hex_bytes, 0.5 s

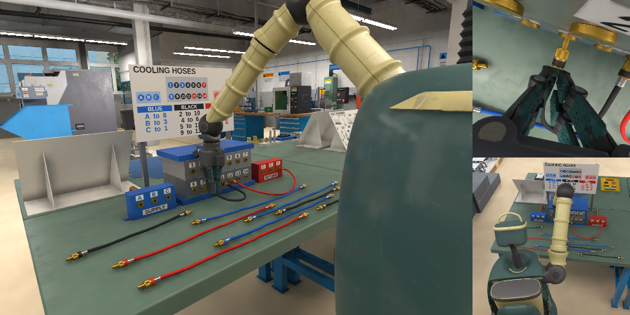R -96 327 1010, -1 100 1, 77 0 64, 10. Base. Camera 391, -1 21 98, 100 3 0

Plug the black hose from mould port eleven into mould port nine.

84E8007FC800800800FFF800800800
